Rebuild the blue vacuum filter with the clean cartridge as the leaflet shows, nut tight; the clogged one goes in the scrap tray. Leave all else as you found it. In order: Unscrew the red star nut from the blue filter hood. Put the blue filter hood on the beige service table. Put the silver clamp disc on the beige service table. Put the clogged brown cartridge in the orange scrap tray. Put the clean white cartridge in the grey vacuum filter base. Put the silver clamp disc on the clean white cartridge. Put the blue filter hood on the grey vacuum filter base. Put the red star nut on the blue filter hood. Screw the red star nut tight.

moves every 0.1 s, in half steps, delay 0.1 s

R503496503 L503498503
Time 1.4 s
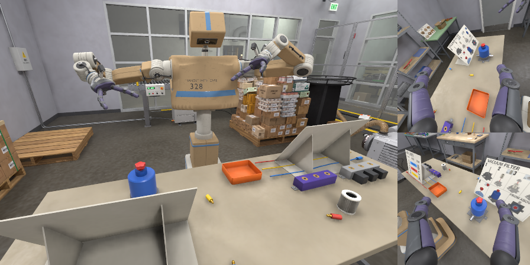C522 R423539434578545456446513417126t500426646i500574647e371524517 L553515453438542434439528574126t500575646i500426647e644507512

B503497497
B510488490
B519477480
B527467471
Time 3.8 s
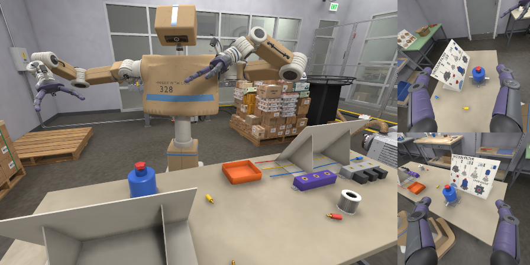C522 R369538423567545441429513430123t500430646i500569647e336524516 L501515415425542448443499582123t500570646i500431647e602507453

Rt500510500i500489500 L503498503582454556500t500490500i500511500
Rt500507500i500490500 L503496503582454556500t500493500i500511500
Rt500506500i500489500 L503498503582454558500t500494500i500511500
Rt500505500i500489500 L503498503582454558500t500495500i500511500
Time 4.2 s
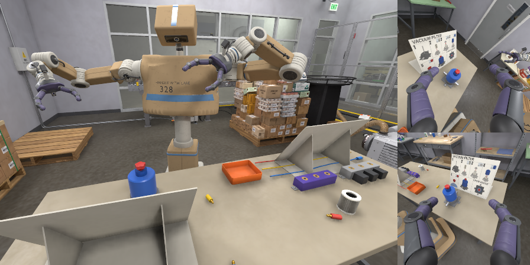C522 R369538424567545441429513430097t500442647i500555647e336524516 L501515415425542448436434539096t500558646i500445647e602508453

Rt500506500i500489500 L503498503584452557500t500494500i500511500
Rt500507500i500489500 L503496503584454555500t500493500i500511500
Rt500508500i500489500 L502496501582454556500t500492500i500504500
Rt500508500i500489500 L502498501584454557500t500492500i500505500e503498503
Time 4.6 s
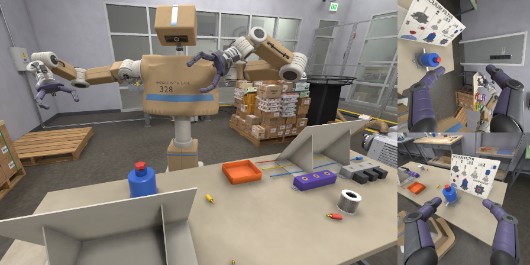C522 R369538424567545441429513430076t500450646i500543647e336524516 L501515415425542448469409472077t500550646i500457647e601507453

Rt500508500i500490500 L503498503584454557500t500492500i500504500
Rt500508500i500495500 L503498503582454556500t500492500
Rt500507500i500496500 L501500504577456551500i500515498
Rt500510500 L497514503553468532500t500500499i500501500
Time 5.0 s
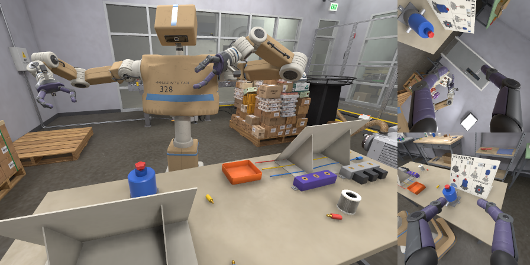C522 R369538424567545441429513430059t500459646i500534647e336524516 L501515415426542448520440423063t500541646i500462647e601507453

Rt500508499i500484497 L492530502530482511500t500499500
Rt500504500i500499500 L488552503520488499500
Rt500502500i500501500 L484572502522484497500
L480582503526482496500e456496465
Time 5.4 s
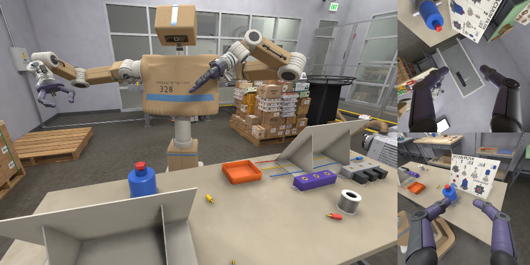C522 R369538424567545441429513430046t500466646i500529647e336524516 L498526415430549448533457416063t500540646i500461647e597508448

L478588501527480493500e454488464
L478590501527480493500e453484466
L478590503530480495500e446500464
L478590503530480495500e441514463
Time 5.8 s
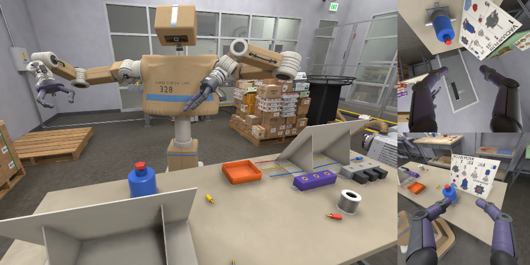C522 R369538424567545441429513430048t500467646i500532647e336524516 L493546414440562450544474414063t500540646i500461647e587506441

L478592501530480495500e442512467
L479588499527480493500e446514472
L480590501527480493500e444530473
L480586503526482496500e450542481
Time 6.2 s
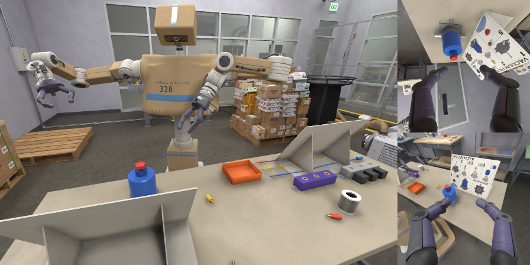C522 R369538423567545441429513430048t500467646i500532647e336524516 L488566414450575457555489417063t500540646i500461647e575511434

L482578502524484496500
L488556501518488498500
L492536502512490497500
L499516502506496499500
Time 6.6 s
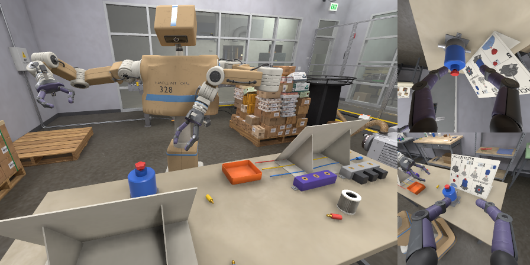C522 R369538423567545441429513430048t500467646i500532647e336524516 L485579414455581463563499422063t500540646i500461647e568518432

hold
L502496501500500500500
hold
hold
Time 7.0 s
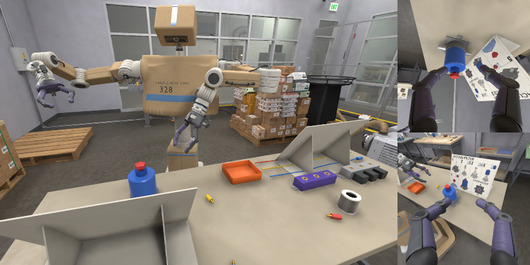C522 R369538424567545441429513430048t500467646i500532647e336524516 L484580414456582464563500423063t500540646i500461647e568518432

hold
L503498503
R505494505
hold
R505494505
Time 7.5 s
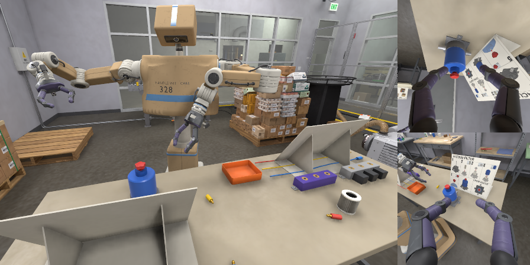C522 R369538424567545441429513430048t500467646i500532647e336525516 L484580414456582464563500423063t500540646i500461647e568518432

hold
hold
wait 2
R501500504500500498500
R500504502501500496500
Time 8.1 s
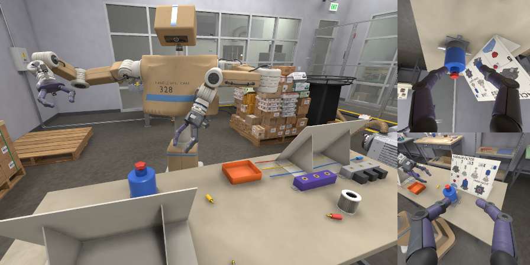C522 R369538424567545441429514430048t500467646i500532647e336525516 L484580414456582464563500423063t500540646i500461647e568518432

R500508502500502492500
R502510501500502490500e504520499
R505516503501502487500e505530495
R508518500500500484500e506532492
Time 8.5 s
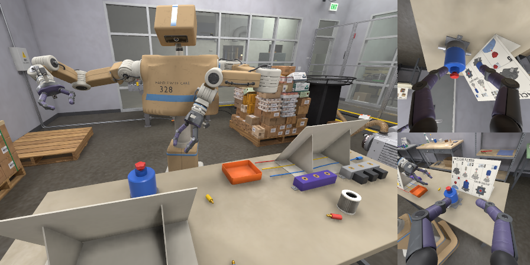C522 R369541424569540440430519431048t500467646i500532647e336529517 L484580414456582464563500423063t500540646i500461647e568518432

R514522497501500481500e508536492
R521526493501498477500e511542487
R531530490500496475500e514548480
R542530486500492473500e518550473
